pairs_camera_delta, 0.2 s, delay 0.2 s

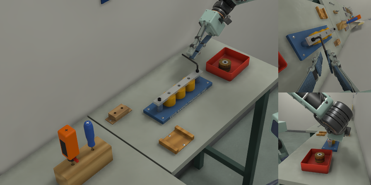R 214 -158 1846, -54 82 -20, -49 -50 -71, 16. Base. Camera 1199, -4 -76 -65

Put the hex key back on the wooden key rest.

position x=-8 y=+11 z=-3 | base forward=+0 left=+0 turn_left=+0.0
